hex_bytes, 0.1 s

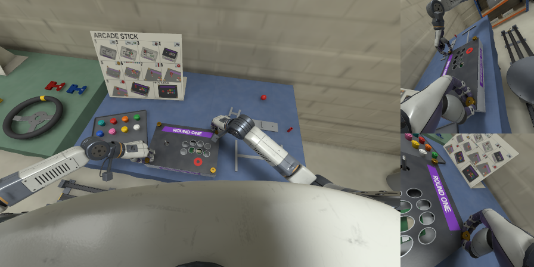R 87 653 355, 0 100 0, -48 0 88, 15, tips 12 33 123, 25 60 125, 5 65 125, -10 43 56, -22 42 51. L -249 652 210, 0 100 1, -94 0 -34, 15, tips 18 -33 124, 24 -64 125, 5 -61 125, -10 -43 56, -22 -42 50. Base. Head -3 62. Camera 728, 0 88 47, 100 0 0

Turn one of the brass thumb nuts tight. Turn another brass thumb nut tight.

8037FC7FA7FF804808FEC8118067FE7FB7F17FB800800800800800800800800800800800800800800800FF2800800800800800800800800800800800800800800800800800800800800
